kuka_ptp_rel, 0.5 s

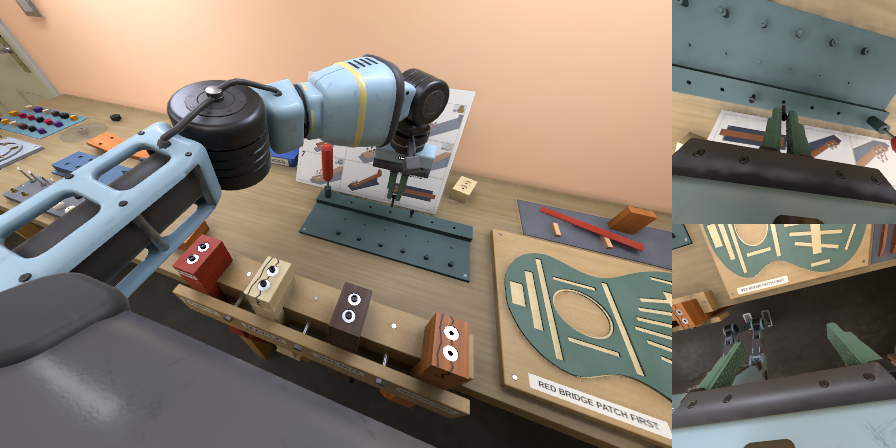R joints 40 115 23 126 132 -102 43, 291 -365 302, 0 0 -100, 0 -100 0, 110. L joints 122 3 -100 49 100 -87 44, 632 46 79, -1 1 -100, 1 100 1, 9. Torso joints 403. Base. Head 20 48. Camera 189 27 446, 63 23 -74, 34 -94 0

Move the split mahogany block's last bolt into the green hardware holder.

L: PTP_REL {A1 -1.27, A2 0.16, A3 -0.16, A4 0.44, A5 -0.83, A6 1.08, A7 0.32}
L: GRIP(0.0)
